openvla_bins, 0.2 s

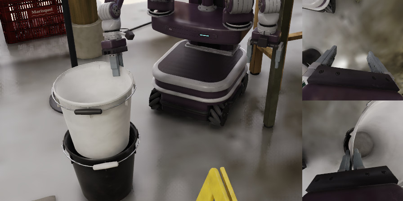R -122 -103 1583, 12 97 19, -52 22 -83, 12. L 418 -146 1597, 4 84 55, 88 23 -41, 94. Camera 1254, -4 -83 -55

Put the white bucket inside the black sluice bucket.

129 158 148 128 128 128 0 128 128 128 128 128 128 255
